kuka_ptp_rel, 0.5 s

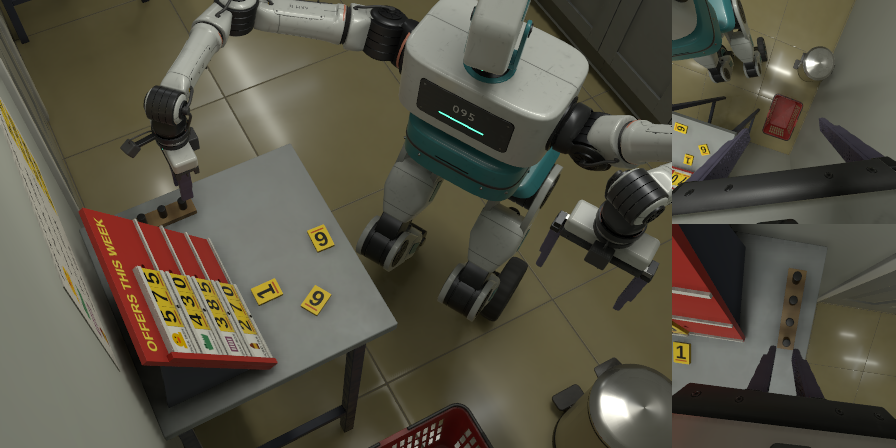R joints 111 59 -102 77 -82 96 46, 517 -424 91, 4 0 -100, -47 -88 -2, 30. L joints -12 136 38 87 -44 107 -155, 376 338 311, 0 0 -100, 0 100 0, 128. Torso joints 220. Camera 1073 293 1464, -42 -26 -87, -56 83 2

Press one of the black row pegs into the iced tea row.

R: PTP_REL {A1 -2.69, A2 -1.58, A3 -0.47, A4 -3.69, A5 0.19, A6 -1.20, A7 -2.53}
